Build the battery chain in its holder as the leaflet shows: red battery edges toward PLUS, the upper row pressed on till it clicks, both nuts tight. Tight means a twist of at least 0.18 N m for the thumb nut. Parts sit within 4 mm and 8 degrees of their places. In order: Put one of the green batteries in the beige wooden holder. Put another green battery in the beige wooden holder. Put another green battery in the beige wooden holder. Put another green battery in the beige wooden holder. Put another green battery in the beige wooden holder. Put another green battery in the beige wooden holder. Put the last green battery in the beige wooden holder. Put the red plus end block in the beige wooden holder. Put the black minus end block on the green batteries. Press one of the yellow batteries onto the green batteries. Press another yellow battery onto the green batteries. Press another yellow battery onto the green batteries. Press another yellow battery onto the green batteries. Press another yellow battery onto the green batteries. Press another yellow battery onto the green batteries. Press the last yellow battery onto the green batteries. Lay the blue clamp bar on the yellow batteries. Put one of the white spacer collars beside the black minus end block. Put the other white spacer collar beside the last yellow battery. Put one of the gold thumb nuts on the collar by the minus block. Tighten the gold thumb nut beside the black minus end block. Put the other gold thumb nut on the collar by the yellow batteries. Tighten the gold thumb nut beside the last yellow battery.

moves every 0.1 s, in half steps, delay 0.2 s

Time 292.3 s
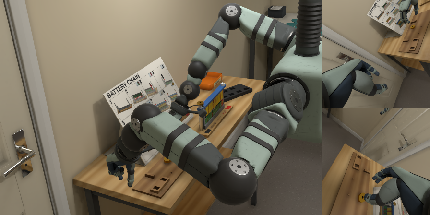C526 R496682549500600500415500447040t512513604i520565605m506566605r491533555e557585597 L465656469500600500565500424016t513481605i513440605m505464562r491466555e528618408

R497524515502444499500
R497526515500444500500
R497528515500446500500
R497530513500460500500
R499528508500476500500
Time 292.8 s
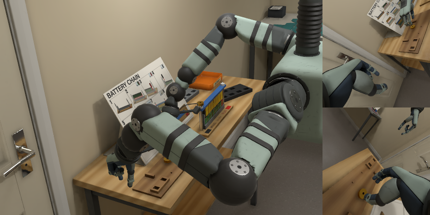C526 R495689553500600500455500411040t512513604i520565605m506566605r491533555e554594597 L465656469500600500565500424016t513481605i513440605m505464562r491466555e528618408

R502516506500488500500
R504504502
hold
hold
R500514497
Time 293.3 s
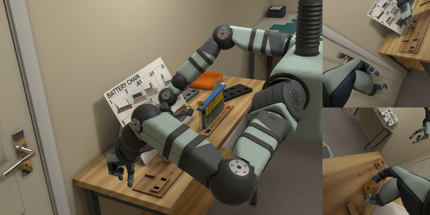C526 R494695555500600499476499403040t512513604i520565605m506566605r491533555e551601595 L465656469500600500565500424016t513481605i513440605m505464562r491466555e528618408

R497528497503502500500
R500526500
R503518500500500500500t500502500i500498500m500499500
R503510500t500505500i500495500m500496500
R503504500t500508500i500492500m500492500
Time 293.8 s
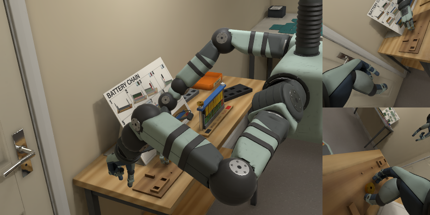C526 R493699554500600501475501403040t512513604i520565605m506566605r491533555e550605593 L465657469500600501565500424016t513481605i513440605m505464562r491466555e528618408

Ri500495500m500490500
Ri500495500m500496500
Rt500503500i500496500m500496500
R503496500t501505499i500498499m499498499
R503482500t501515496i499494498m499493498r500501498
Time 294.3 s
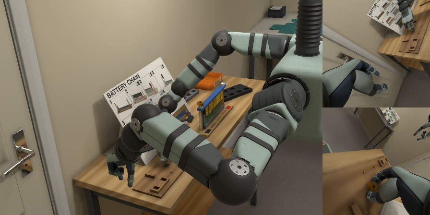C526 R493701554500600500475500403024t512520604i520557605m506557605r491533555e550606593 L465656469500600500565500424016t513481605i513440605m505464562r491466555e528618408

R504464502t502523492i499490497m499490496r500500497
R505446503t502523492i499489497m500489496
R508432509t502523492i498487496m500488495r500500498
R519420526500498500500t502522492r500500498
R534418547500496500500t502521493i498488497m500489496r500500498e537438539
